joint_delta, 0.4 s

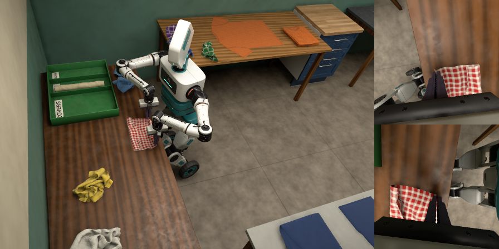R joints 89 9 -89 112 90 -91 29, 306 28 33, -1 0 -100, -97 26 0, 4. L joints 102 64 -103 124 93 -85 -45, 369 261 35, 0 0 -100, 97 -26 0, 2. Torso joints 266. Base. Camera 1013 1286 1606, -44 -51 -74, -84 54 12

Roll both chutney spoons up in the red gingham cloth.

R523510530477533476468496 L521475526462537469487498 B500500500
